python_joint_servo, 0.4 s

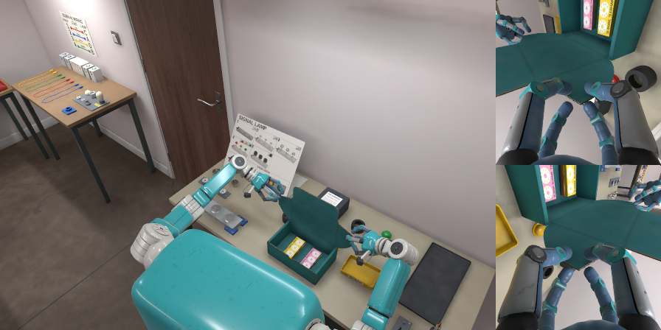R joints 31 7 10 90 58 -91 -18, 543 -147 189, 30 80 -52, 71 18 69, 26, tips 0 -20 122, 18 0 122, 0 19 122, -19 0 121. L joints 48 31 -16 58 94 -82 -37, 587 189 194, 9 -84 -53, -63 36 -68, 26, tips 0 20 122, 19 0 122, 0 -19 122, -19 0 122. Torso joints 517. Base. Camera -286 -325 1237, 61 46 -65, 55 -83 -7
right.servo_j([0.541, 0.128, 0.172, 1.566, 1.006, -1.584, -0.320])
right.gripper.move(0.026)
right.move_thumb(0.000, -0.020, 0.122)
right.move_index(0.018, 0.000, 0.122)
right.move_middle(0.000, 0.019, 0.122)
right.move_ring(-0.019, 0.000, 0.121)
left.servo_j([0.831, 0.536, -0.274, 1.010, 1.640, -1.436, -0.648])
left.gripper.move(0.026)
left.move_thumb(0.000, 0.020, 0.122)
left.move_index(0.019, 0.000, 0.122)
left.move_middle(0.000, -0.019, 0.122)
left.move_ring(-0.019, 0.000, 0.122)
torso.move(0.517)
base.move(0.000, 0.000, 0.000)

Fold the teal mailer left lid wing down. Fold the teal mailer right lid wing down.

right.servo_j([0.552, 0.088, 0.159, 1.563, 0.965, -1.571, -0.310])
right.gripper.move(0.017)
right.move_thumb(0.000, -0.015, 0.124)
right.move_index(0.015, 0.000, 0.124)
right.move_middle(0.000, 0.015, 0.123)
right.move_ring(-0.015, 0.000, 0.123)
left.servo_j([0.825, 0.515, -0.286, 1.050, 1.624, -1.411, -0.610])
left.gripper.move(0.016)
left.move_thumb(0.000, 0.015, 0.123)
left.move_index(0.014, 0.000, 0.123)
left.move_middle(0.000, -0.015, 0.124)
left.move_ring(-0.015, 0.000, 0.124)
